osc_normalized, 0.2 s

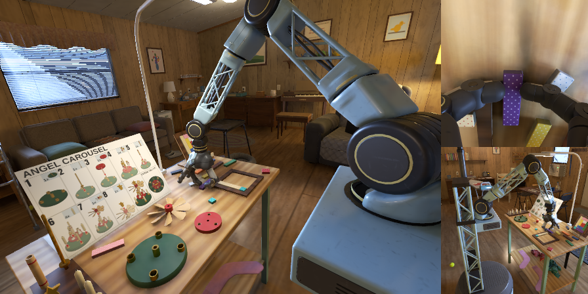R 695 -64 12, 4 0 -100, 99 12 4, 17, tips 0 -24 158, 30 116 164, 0 17 160, -30 115 164. Base. Camera 91 484 493, 62 -71 -35, -77 -64 -7

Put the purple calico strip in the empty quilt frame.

[-0.045, -0.024, 0.150, 0.002, -0.039, -0.007, 0.97, 0.000, 0.000, 0.000, 0.000, -0.024, 0.016, 0.000, 0.000, 0.000, 0.000, -0.029, 0.017, 0.000, 0.000, 0.000]
